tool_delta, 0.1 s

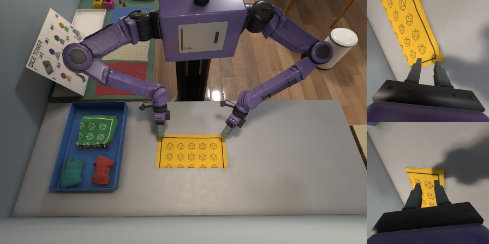R -119 907 363, 0 82 -58, 0 58 82, 33. L 200 911 357, -38 82 -43, 54 57 62, 33. Base. Camera 1757, -1 91 42, 100 1 0

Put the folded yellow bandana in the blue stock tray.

R499496489499500499503 L501497490499500498500 B500500500
